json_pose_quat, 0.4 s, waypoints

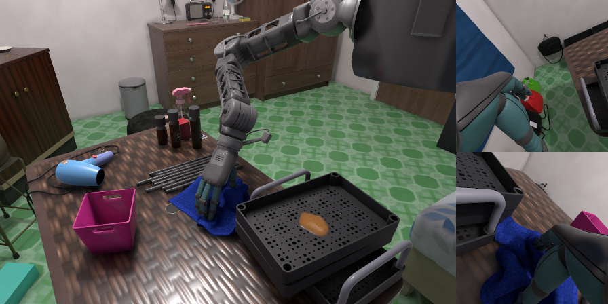R 488 -313 22, 0 0 -100, 100 2 0, 96, tips 15 -12 123, 21 106 124, 4 106 125, -13 107 122. L 451 194 307, 0 0 -100, -100 0 0, 96, tips 15 12 123, 21 -106 124, 4 -106 125, -13 -107 122. Base. Camera 959 33 531, -70 -49 -52, -57 82 -1
{"right": {"position": [0.488, -0.313, 0.022], "rotation": [0.000, -0.698, -0.716, -0.003], "gripper": 0.096, "thumb": [0.015, -0.012, 0.123], "index": [0.021, 0.106, 0.124], "middle": [0.004, 0.106, 0.125], "ring": [-0.013, 0.107, 0.122]}, "left": {"position": [0.451, 0.194, 0.307], "rotation": [0.000, 0.707, -0.707, 0.000], "gripper": 0.096, "thumb": [0.015, 0.012, 0.123], "index": [0.021, -0.106, 0.124], "middle": [0.004, -0.106, 0.125], "ring": [-0.013, -0.107, 0.122]}, "base": [0.000, 0.000, 0.000]}

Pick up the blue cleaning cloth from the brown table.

{"right": {"gripper": 0.078, "thumb": [0.015, 0.000, 0.124], "index": [0.021, 0.090, 0.126], "middle": [0.004, 0.093, 0.125], "ring": [-0.013, 0.093, 0.122]}}
